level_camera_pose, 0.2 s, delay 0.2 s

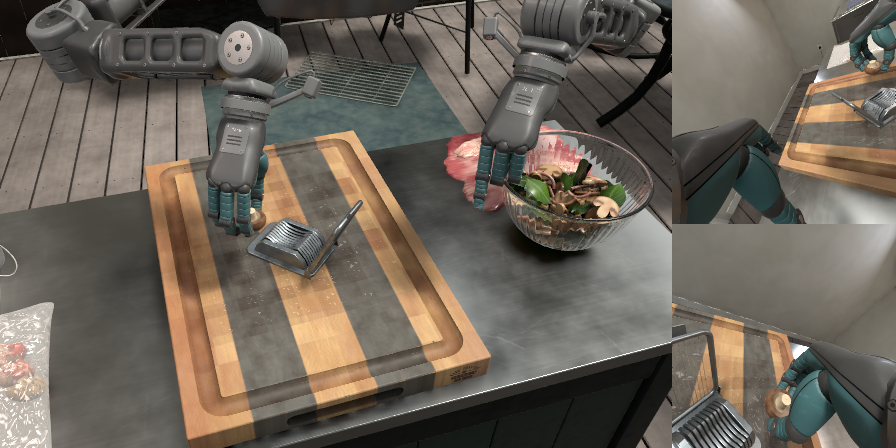R -119 585 677, 1 100 0, -26 0 -97, 32, tips 15 21 124, 21 68 125, 4 66 126, -12 61 122. L 211 521 680, 0 100 0, 48 0 88, 66, tips 15 9 124, 16 -102 125, 6 -44 74, -10 -40 66. Base. Camera 723, 0 66 75, 100 0 0
R470646419501600500474500403032t500500500i500500500m500500500r500500500 L553630420500600500548500588066t500500500i500500500m500500500r500500500 B500500500

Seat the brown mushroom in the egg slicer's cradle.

R480645428501600500474500403017t501507499i500495499m500498499r500501500 Lt500499500i500499500
